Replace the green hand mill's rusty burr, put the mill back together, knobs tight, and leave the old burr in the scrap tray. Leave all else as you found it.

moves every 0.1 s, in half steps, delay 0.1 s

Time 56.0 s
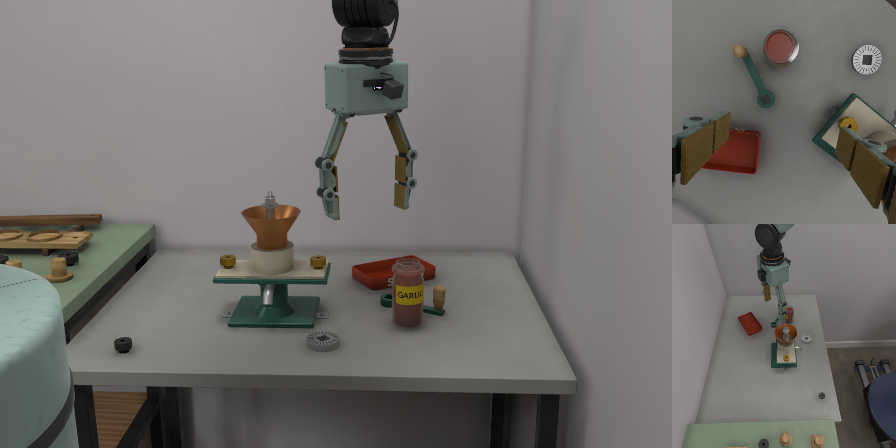C516 R509577567501600501407501464123e469410489

R446454490498536501500
R443460489498536501500
R442462487498536501500
R440466488498536504500
R438468488498536504500
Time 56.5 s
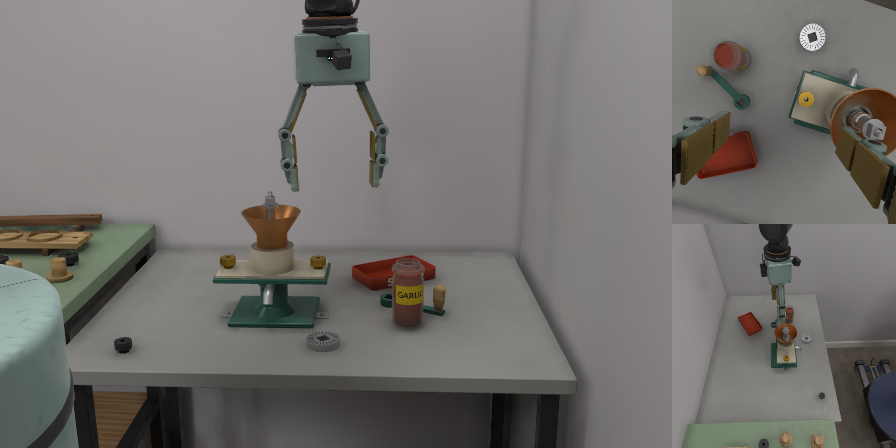C516 R494565564501600501400501498123e458398484

R438472488498536501500
R433476488498536501500
R432486487499532503500
R433500484498528504500
R446526490498520504500
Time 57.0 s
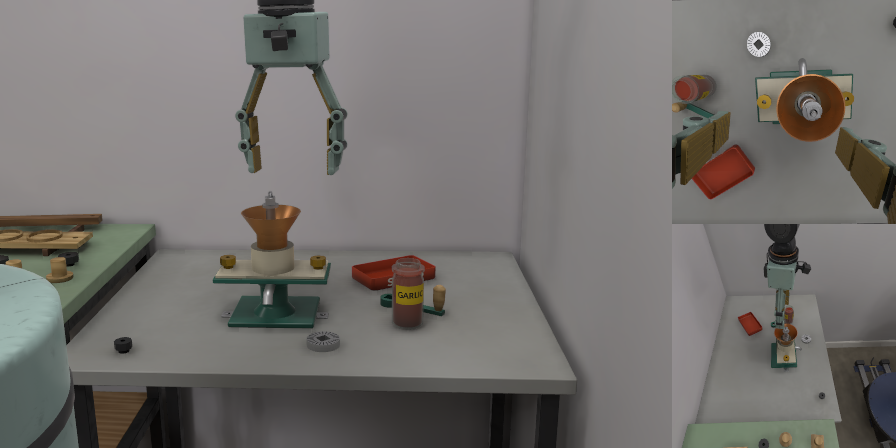C516 R476559560501600501405501530123e447391481

R468558494498510501500
R488576496
R497572499499500503500
R500556500
R501540502
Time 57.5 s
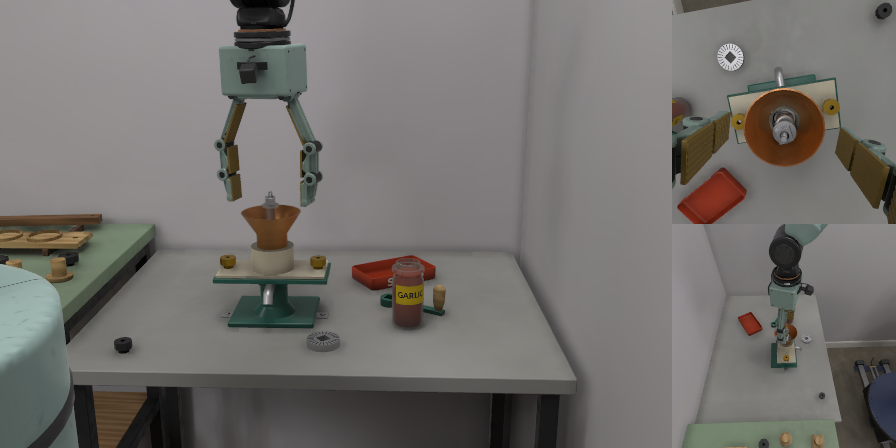C516 R470575559500600499407501537123e447400489

R500520500
hold
hold
R500500500
hold
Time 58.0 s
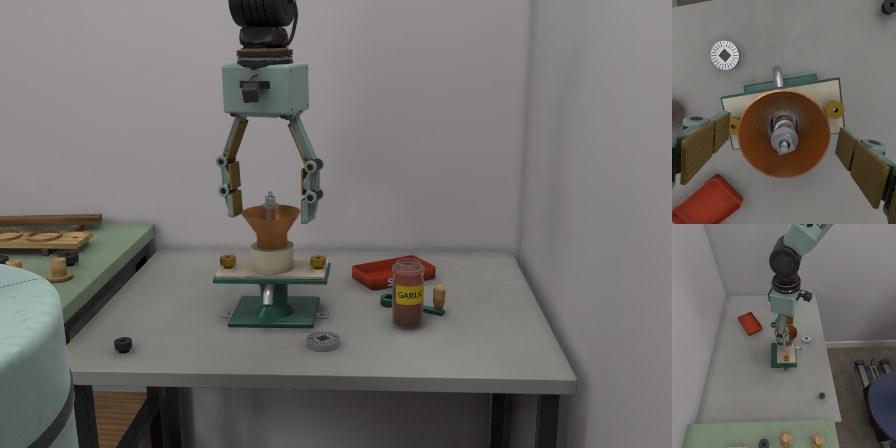C516 R470579559500600500407500537123e448401490

R500500500500500500471
hold
hold
hold
hold
hold
